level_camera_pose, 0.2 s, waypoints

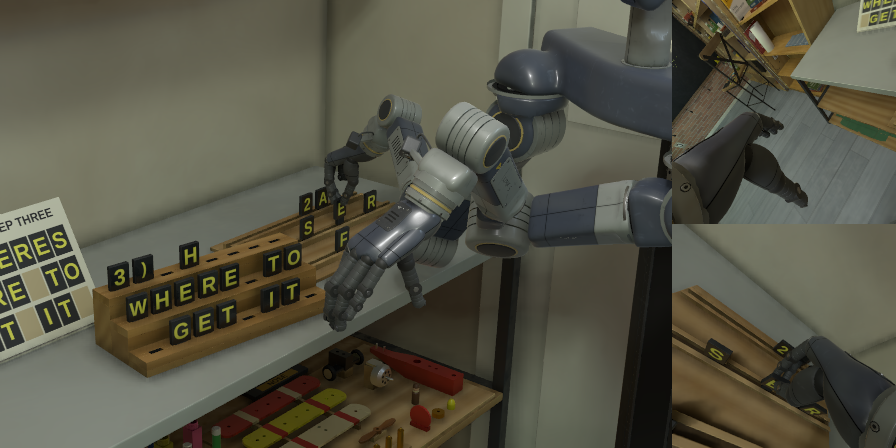R 24 766 2156, -6 100 5, -77 -8 63, 3, tips 15 37 124, 24 54 126, 6 55 125, -9 40 61, -21 40 55. L 61 582 1244, 0 100 0, 91 0 42, 96, tips 15 12 123, 21 -106 124, 4 -106 125, -13 -107 122, -28 -104 102. Base. Camera 843, 1 36 93, 100 -2 0
R506692789494600505423492563003t500500500i500500500m500500500r500500500l500500500 L515646561500600500591500542096t500500500i500500500m500500500r500500500l500500500 B500500500

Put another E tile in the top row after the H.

R505684787494600505423492563000t502516495i498491497m500493497r499500497l500500498 L515645561500600500591500542096
